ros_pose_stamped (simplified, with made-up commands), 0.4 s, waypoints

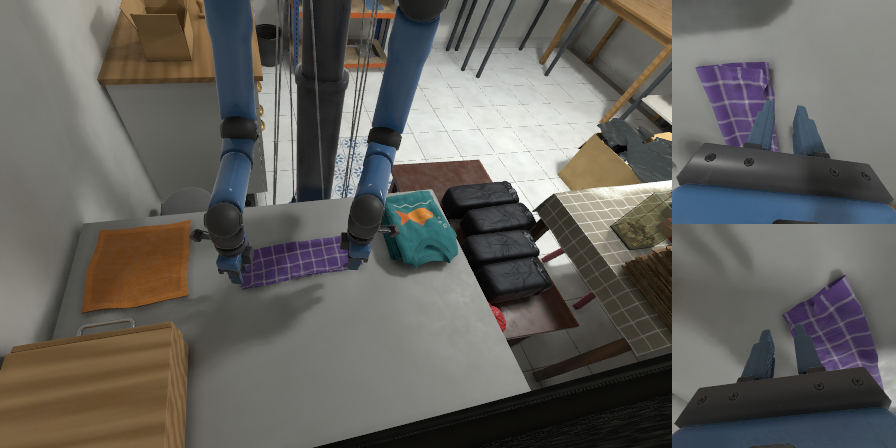R 522 -156 87, 5 2 -100, -100 3 -5, 29. L 451 145 94, 0 0 -100, 100 6 0, 27. Base. Camera 921 42 900, -59 5 -81, -6 99 10
right_pose: {position: {x: 0.5216, y: -0.1559, z: 0.0873}, orientation: {x: -0.695, y: 0.718, z: -0.009, w: 0.026}}
right_gripper: {position: 0.0286}
left_pose: {position: {x: 0.4513, y: 0.1454, z: 0.0941}, orientation: {x: 0.687, y: 0.727, z: 0.001, w: 0.000}}
left_gripper: {position: 0.0273}
base: {forward: 0.0000, left: 0.0000, turn_left: 0.000}

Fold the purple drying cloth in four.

right_pose: {position: {x: 0.4963, y: -0.1679, z: 0.0989}, orientation: {x: -0.572, y: 0.819, z: -0.017, w: 0.049}}
right_gripper: {position: 0.0332}
left_pose: {position: {x: 0.4646, y: 0.0910, z: 0.1041}, orientation: {x: 0.786, y: 0.618, z: 0.002, w: -0.001}}
base: {forward: 0.0001, left: 0.0001, turn_left: 0.000}
